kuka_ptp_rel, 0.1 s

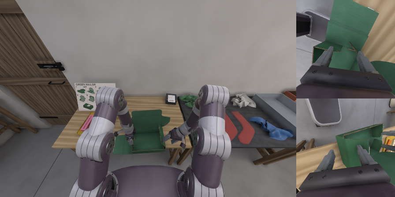R joints 15 43 4 132 69 30 -86, 333 -154 121, -3 49 -87, -4 87 49, 70. L joints -11 42 10 121 0 7 -68, 373 128 87, 0 0 -100, 98 19 0, 75. Torso joints 763. Base. Camera 23 -2 843, 73 -1 -69, -1 -100 0

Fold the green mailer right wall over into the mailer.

R: PTP_REL {A1 0.23, A2 3.29, A3 0.48, A4 -2.44, A5 -0.26, A6 3.36, A7 -0.07}
R: GRIP(70.6)
L: GRIP(75.8)
